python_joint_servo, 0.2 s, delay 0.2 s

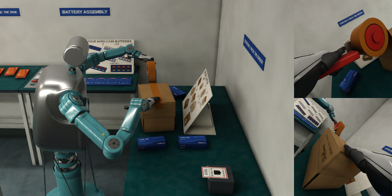R joints 60 45 -44 120 62 -54 8, 526 -86 150, 25 31 -92, 56 73 40, 27, tips 56 104 74, 27 142 99, 4 151 104. L joints 82 70 -59 71 117 -48 -26, 636 437 204, 28 -37 -89, -89 25 -39, 0, tips 66 -95 79, 21 -40 76, 5 -41 68. Torso joints 222. Base. Camera 215 -1705 1066, 16 88 -45, 98 -18 -1
right.servo_j([1.040, 0.782, -0.774, 2.094, 1.089, -0.947, 0.131])
right.gripper.move(0.027)
right.move_thumb(0.056, 0.104, 0.074)
right.move_index(0.027, 0.142, 0.099)
right.move_middle(0.004, 0.151, 0.104)
left.servo_j([1.439, 1.214, -1.034, 1.245, 2.041, -0.846, -0.456])
left.gripper.move(0.000)
left.move_thumb(0.066, -0.095, 0.079)
left.move_index(0.021, -0.040, 0.076)
left.move_middle(0.005, -0.041, 0.068)
torso.move(0.222)
base.move(0.000, 0.000, 0.000)

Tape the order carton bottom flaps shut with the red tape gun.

right.servo_j([1.043, 0.780, -0.780, 2.093, 1.087, -0.962, 0.137])
right.gripper.move(0.026)
right.move_thumb(0.057, 0.103, 0.074)
right.move_index(0.026, 0.143, 0.098)
right.move_middle(0.005, 0.149, 0.107)
left.servo_j([1.407, 1.209, -1.026, 1.241, 2.070, -0.831, -0.479])
left.move_thumb(0.064, -0.096, 0.079)
left.move_index(0.022, -0.041, 0.068)
left.move_middle(0.005, -0.044, 0.062)
